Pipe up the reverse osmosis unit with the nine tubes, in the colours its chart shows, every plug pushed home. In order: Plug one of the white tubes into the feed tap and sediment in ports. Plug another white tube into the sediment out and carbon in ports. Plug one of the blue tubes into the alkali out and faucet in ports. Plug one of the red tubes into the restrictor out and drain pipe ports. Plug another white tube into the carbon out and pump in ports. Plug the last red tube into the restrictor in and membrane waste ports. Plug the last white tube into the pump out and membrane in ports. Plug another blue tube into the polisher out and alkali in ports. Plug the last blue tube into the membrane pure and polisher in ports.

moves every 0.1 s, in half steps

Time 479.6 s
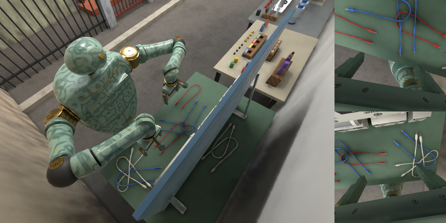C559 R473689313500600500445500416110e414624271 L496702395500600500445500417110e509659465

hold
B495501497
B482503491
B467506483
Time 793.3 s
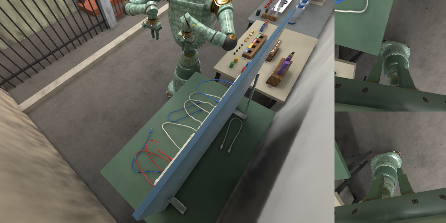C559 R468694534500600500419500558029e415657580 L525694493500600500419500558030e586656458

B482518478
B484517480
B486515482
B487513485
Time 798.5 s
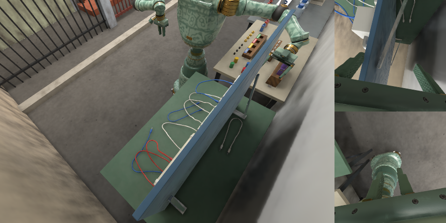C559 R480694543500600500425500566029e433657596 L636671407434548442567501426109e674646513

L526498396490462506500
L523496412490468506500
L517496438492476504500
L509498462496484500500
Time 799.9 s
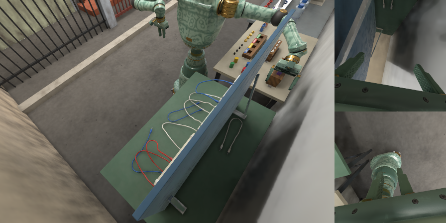C559 R480698543500600500425500566029e431655596 L641675389448542426582500442109e670648502

R500542502e490512498 L500542500500500498500e496528498
R500550500e490520498 L500548500e496534498
R500548500e492524496 L498546500e496534498
R498540500e492524496 L500540500e496532498
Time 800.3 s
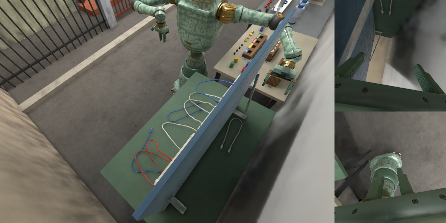C559 R480709543500600500425500566029e430659595 L641685388448542426582500442109e669655502

R498536502e492524496 L500538502e496532500
R500540502e492526494 L500540502e496536500
R500538500e492526492 L500536500e496536498
R500538500502500498500e492528492 L500538500e494536498
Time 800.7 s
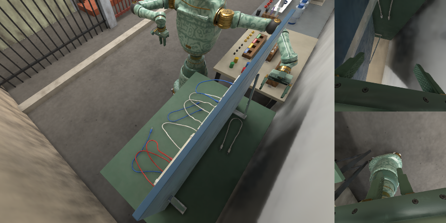C559 R480717543500600500425500566029e428664594 L641694389448542426582500443109e669662501

R500538500e492528492 L500538500e494536498
R500538502e492528492 L500538500e494534498
R500540500e492530490 L500540500e494536498
R500542500e492530490 L500542502e494538498
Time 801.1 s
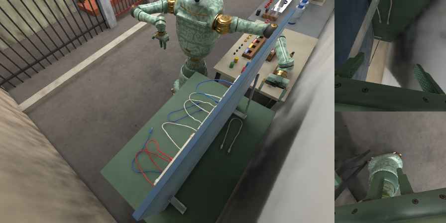C559 R480725543501600500425500566029e426671592 L641702388448542426582500443109e668670501

R502540500e492530490 L498538500e494538498
R500534502e492528490 L500534500e494534498
R500538502e490530490 L500538502e494536498
R500542500e490532488 L500540502e494538498
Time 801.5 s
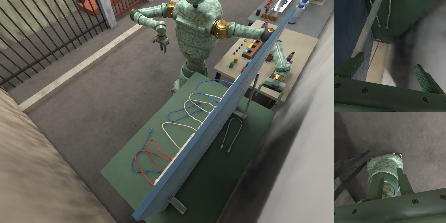C559 R480734543501600500425500566029e424677590 L641711388448542426582500443109e666678501

R500540500e492528486 L500538500e494538498
R500538500e492522486 L500538500e492538498
R502544500e492512484 L500544502e492540498
R500542500e494504484 L500542500e492540498
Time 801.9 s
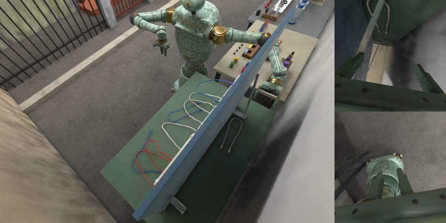C559 R480743543501600500425500566029e422682586 L641720388448542426582500443109e665686501

R498544498502500498500e494510486 L500542500e492542498
R496544496504500498500e492526486 L500538502e492540498
R496548496504500496500e490542486 L500538502e492538498
R496550496504500496500e488552486 L500538500e490540498
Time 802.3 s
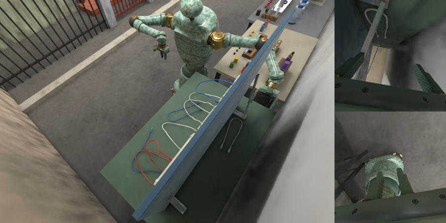C559 R479753542502600502425500566029e420687583 L641729388448542426582500443109e663694501

R496554496504500496500e486558484 L500540500e490546498
R496558496506500496500e486560484 L500542500e490550498
R496556496506500496500e486558484 L502542502e490548500
R496556496504500496500e486558484 L502542502e490548500
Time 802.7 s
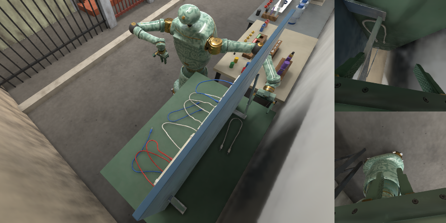C559 R478765541505600506425500566029e417699580 L641738388448542426582500443109e661704501

R496556496504500496500e486560484 L500540502e490550500
R496552496504500496500e486558484 L500538502e490548500
R498544496504500496500e486550484 L502532502e490544500
R498532498504500496500e490540486 L502524502e492534500
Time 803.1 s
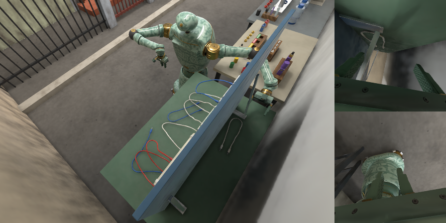C559 R478776540509599509425500566029e414711577 L641746389448542426582500443109e659714501

R500522500e494526492 L502514502e494524500
R500512502e498514496 Le498512500
hold
hold
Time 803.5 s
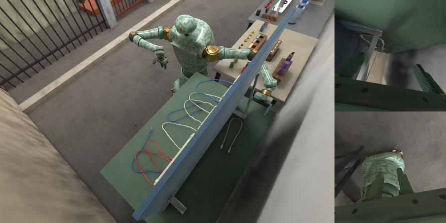C559 R477779540509599510425500566029e413715576 L641748389448542426582500443109e658718501

R500500500 L500502500
L504502494502496498500
L510502484506490496460
L517504468512480494460e496480476
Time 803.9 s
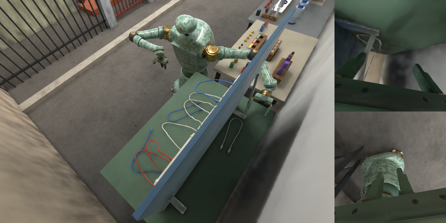C559 R477779540510599510425500566029e413715576 L642748386453546425585500447089e658716500

L527506454518472490460e491476460
L531506443524466490460e483458444
L529508438528466488462e471442428
L511510442526478490500e467458421
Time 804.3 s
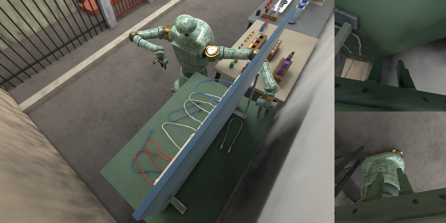C559 R477779540510599510425500566029e413715576 L648750374473562426594500466030e654708488

L491516450524494490500e467486423
L465522465522516492500
L446526475520532492500
L438526481516540492500
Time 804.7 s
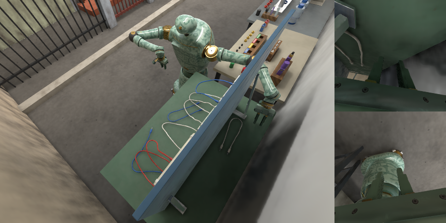C559 R477779540509599510425500566029e413715576 L640755367468574441588500453030e647709473

L438524483512542492540
L450518487510536494540
L462514491508526494540
L476508496504516496540
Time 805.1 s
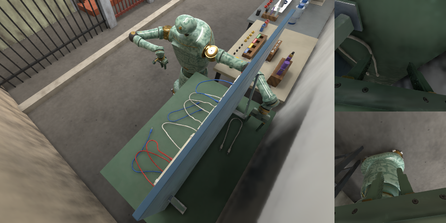C559 R477779540510599510425500566029e413715576 L630758364459579455574500433093e639716461

L488504498502508498532
hold
hold
hold
L500498502
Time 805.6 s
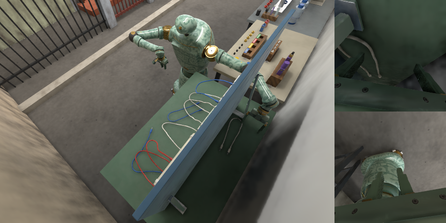C559 R477779540510599510425500566029e413715576 L629759364459580456573500432110e638717459

hold
L498500502500504500494
L492502502502508498500
L486506500504512498500
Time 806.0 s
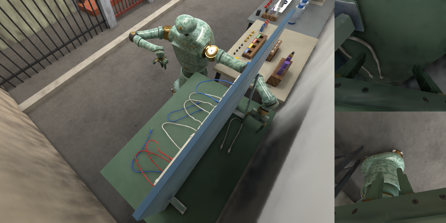C559 R477779540510599510425500566029e413715576 L628759364458581459570500429104e637717459

L480512500504516496500
L480516500504516496500
L486516502502510498500
L492512502500506498500
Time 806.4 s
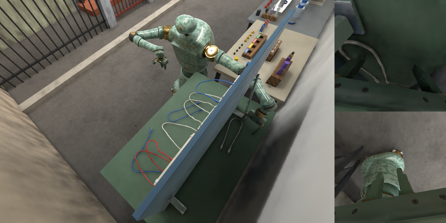C559 R477779540510599510425500566029e413715576 L624762364456582464563500422104e634720455

L500508502
L500504500
L500502500
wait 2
L500504500
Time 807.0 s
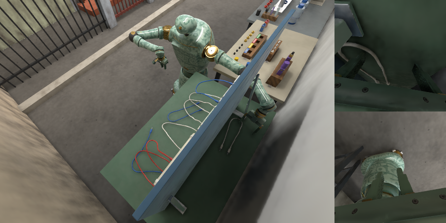C559 R477779540510599510425500566029e413715576 L624763364456583464563500422104e633720455

L500506500
hold
hold
L500502500
L500500500500500498460
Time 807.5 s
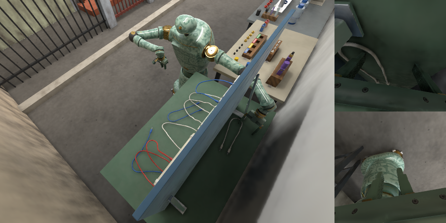C559 R477779540510599510425500566029e413715576 L624763364456582465563500422104e633720454

L500500500500500498460
L502500500500500500460
L502500500500500500460
L500500500500500500460
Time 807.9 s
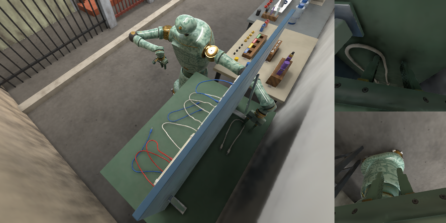C559 R477779540510599510425500566029e413715576 L624763364456583465563501422031e633720454

L500500500500500500469
hold
hold
L502498500
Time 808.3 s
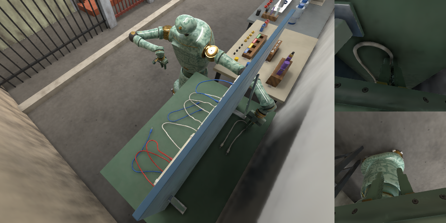C559 R477779540510599510425500566029e413715576 L624763364456583465563501422005e633720454

L506494500498496500500
L512486500496490502500
L528476504494480506500
L542468505492470508500
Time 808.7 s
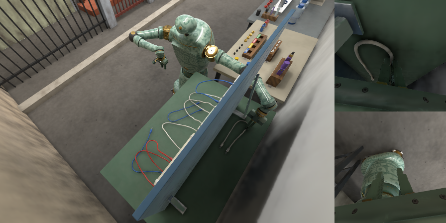C559 R477779540510599510425500566029e413715576 L627761364457581460569500428005e636718457

L558464511488460508500
L568464515486452508500
L574466519484450510500
L570468523480452510500e539462575
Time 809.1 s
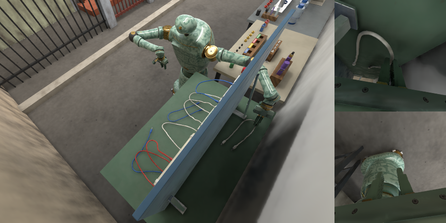C559 R477779540510599510425500566029e413715576 L641754367469574440589500454005e646708471

L555472533478466508500
L533476543476486508500
L505482554474510510500
L483488564472526510500
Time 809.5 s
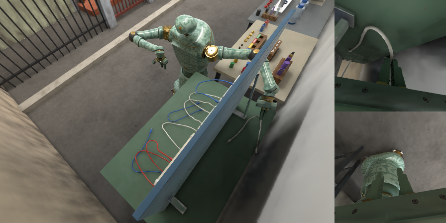C559 R477779540510599510425500566029e413715576 L648750376473560425594500466005e654706488

L471492564474534512500e529584572
L469494557478536512500e517600554
L475496540484530510500e505582532
L482498526490520506500e500552514
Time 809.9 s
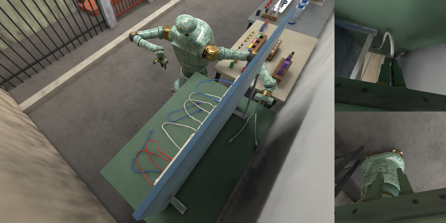C559 R478779540510599510425500566029e413715576 L642748387452544424584500446005e658723501

L490496512
L496498504498504500500
hold
hold
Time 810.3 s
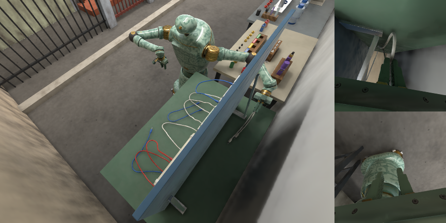C559 R477779540510599510425500566029e413715576 L641748389448542426582500442005e658726501

hold
hold
L502498500
hold
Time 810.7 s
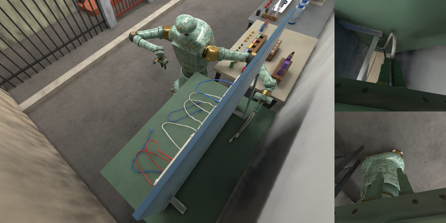C559 R477779540510599510425500566029e413715576 L641748389448542426582500442005e658726501

L502498502
hold
hold
hold
R500498500 L502498500
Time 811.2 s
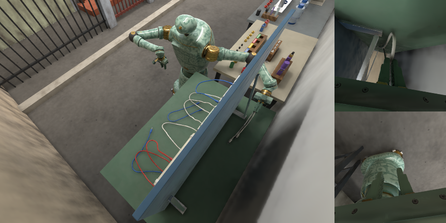C559 R477779540510599510425500566029e413715576 L641748389448542426582500442005e658726501

R500492502e502484502 L502492500e504486500
R502482502e506468504 L500482502500500502500e506472502
R502472502e510458506 L502472504e508462504
R500466500e512452510 L502466502e510458502
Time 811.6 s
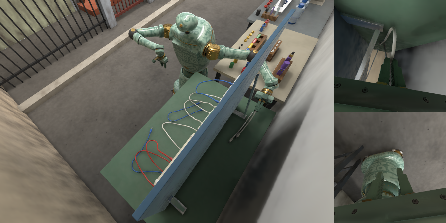C559 R478775540509599510425500566029e414709577 L642743389447542426582501442005e659721502

R500460500e514444514 L500458500e510450502
R500452502e514440514 L500452502498500500500e512446504
R500448502498500502500e514440514 L502448502e510448504
R500452500e514444514 L500450500e510452502
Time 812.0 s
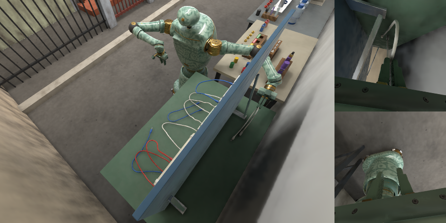C559 R477765540509599510425500566029e417697580 L642733389447541426582500442005e661710502

R502454500e514446514 L500452500e510450502
R502456502e514448514 L502456502e510450502
R500458500e514450514 L500456502e510452502
R500454500e514446514 L498454500e510450502
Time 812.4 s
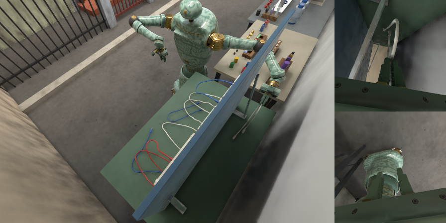C559 R478755540509599510425500566029e421685582 L642723389447541426582500442005e663700502

R500452500e514446514 L500452500e510450502
R500452502e514446514 L502452502e510450502
R500454502e512448512 L500454502e508450502
R500460500e510456510 L500460500e506458500
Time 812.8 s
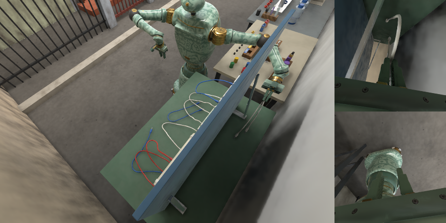C559 R478745540509599510425500566029e424673585 L642714389447541426582500442005e665689502

R500466500e510462508 L500466500e506464500
R500464500e510460510 L500464500e508462500
R500458500e512452510 L500458502e508454500
R500454500e512448510 L500454502e508450500
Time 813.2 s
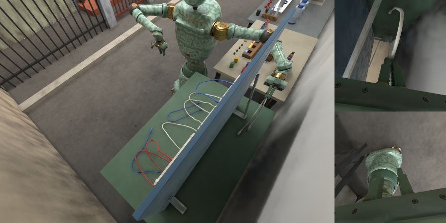C559 R478737540509599510425500566029e426664587 L642706389447541426582500442005e667680502

R500454500e512448510 L500452500e506450500
R500458500e510454510 L500456500e506454500
R500456500e510454508 L500456500e506456500
R500454502e510452508 L500456500e506454500
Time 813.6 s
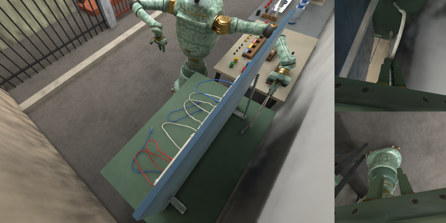C559 R478728540508599510424500566029e428654589 L642696389447541426582500442005e668670502

R500456502e510452508 L500456500e506452500
R500458500e510452506 L498456502e506452500
R500456500e510452506 L498456502e506450502
R500452500e510448508 L500452500e504450500
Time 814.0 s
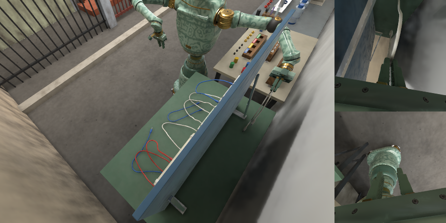C559 R478718540509599510425500566029e431644590 L641687389447541426582500442005e669659502

R500460502500500498500e508456506 L500458500e504458498
R500462500e508456506 L500460500e504458498
R500458500e510452504 L500456500e504452498
R500456500e510452504 L500456500e504450498
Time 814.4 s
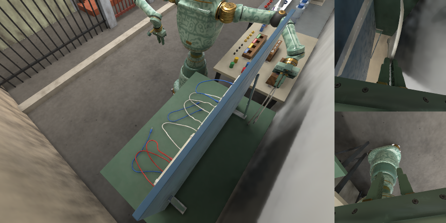C559 R478709540509599510425501566029e433633591 L642678389447541426582500442005e670649502

R500458500e508454502 L500460500e502452498
R500466500e508460502 L500466500e502456498
R500474502e506468500 L498474500e502466498
R500482500e506476498 L498480500500500500500e502478500
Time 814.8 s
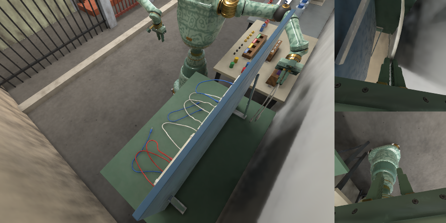C559 R478703540509599510425500566029e434625592 L641671389447541426582500442005e670640502

R500490500500500500500 Le500482496
hold
hold
L500496502500500500500
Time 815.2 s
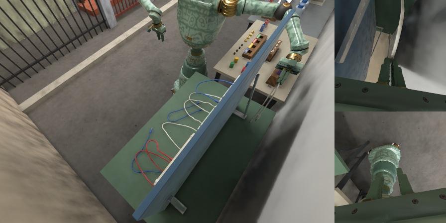C559 R478703540509599510425500566029e435623591 L641671389447542426582500442005e670638501

hold
hold
hold
hold
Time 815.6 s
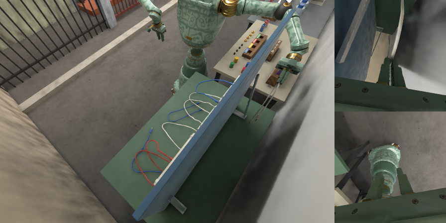C559 R478702540509599510425500566029e435623592 L641671389448542426582500442005e670638502

hold
L506496506504504498500
L512494512508508494500e500504500
L520492522514516488500e498508494
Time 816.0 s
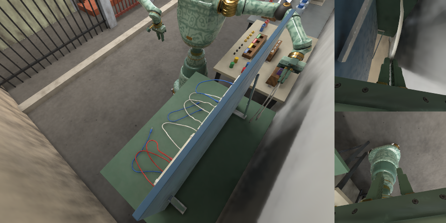C559 R478702540509599510425500566029e435623592 L643670390446546430579500439005e670638501

L531492532522522482500e494500484
L539490539528528476500e486484474
L543484543530532472500e479480460
L545486547530536470500
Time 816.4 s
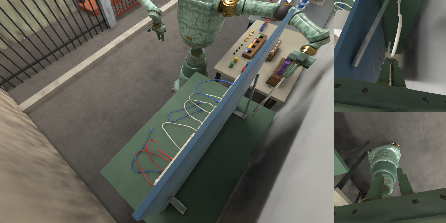C559 R478702540509599510425500566029e435623592 L652667399444568453564499423005e668636497

L545484547527536468500
L545488547525536464500
L545488547523536464500
L545488547521536462500
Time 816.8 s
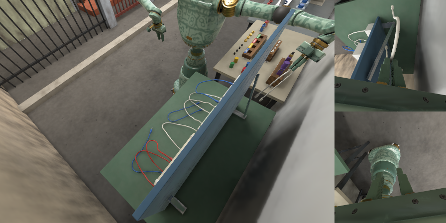C559 R478702540509599510425500566029e435623592 L662664408456587479542500409005e661634486

L547490547519536460500
L547488547515534460500
L543486545511534460500
L525484546507534466500
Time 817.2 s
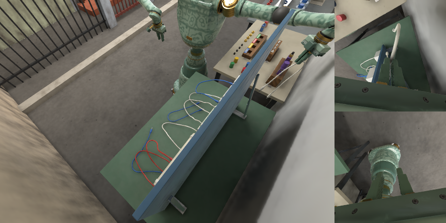C559 R478702540509599510424500566029e435623591 L672662418481598496518499402005e658633483

L499488548504530476500
L465496551502526488500
L439502553500524500500
L419506553500522508500
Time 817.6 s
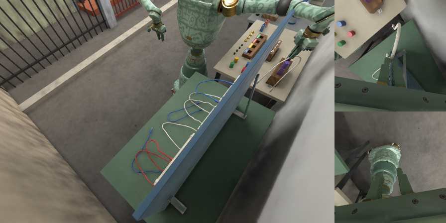C559 R478702540509599510425500566029e435623592 L663662429488599499498499400005e667629496

L407508555502520512500e523494550
L401508556502520514500e517498538
L401506554502520516500e512500530
L401506554504520514500e510504526
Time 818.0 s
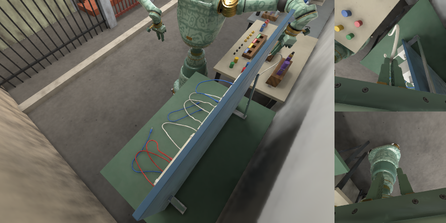C559 R478702540509599510425500566029e435623592 L643664440481598503484500401005e671628506

L401506554504520514500e506506514
L401508554504518514500
L401508554504518514500
L401506554504520514500
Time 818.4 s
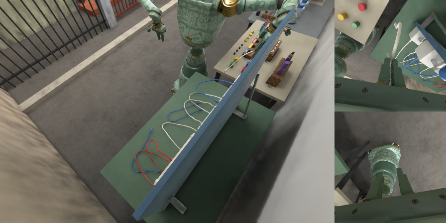C559 R478702540509599510425500566029e435623591 L623666452474596509470500404005e672629509

L401506554504520514500
L401506556504520512500e496512482
L401506556504520512500e494516474
L401506554506520514500e489514466
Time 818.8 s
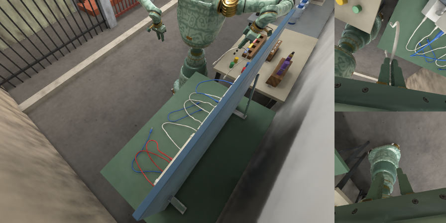C559 R478702540509599510425500566029e435623592 L602667464468594515457500410005e671630505

L399506554506520514500e483514456
L399504552506520512500e473514442
L397502548504520510500e465518431
L395496542504522508500e449524413
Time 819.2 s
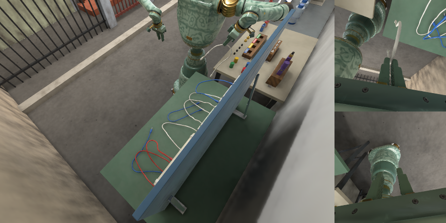C559 R478702540509599510425500566029e435623592 L582669474466591523444500417005e666633494

L393492534504524506500
L390488528504524504500
L388486522502524504500e394526398
Re502496500 L388484522500526504500e387504412
